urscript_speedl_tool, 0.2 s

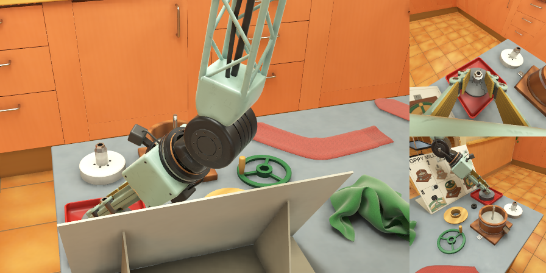R -178 638 760, -61 71 35, 50 1 87, 48. Camera 706, 0 53 85, 100 -1 0

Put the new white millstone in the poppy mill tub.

speedl(in_tool([0.099, 0.010, -0.090, -0.09, 0.02, 0.09]), a=5)
rq_move(186)
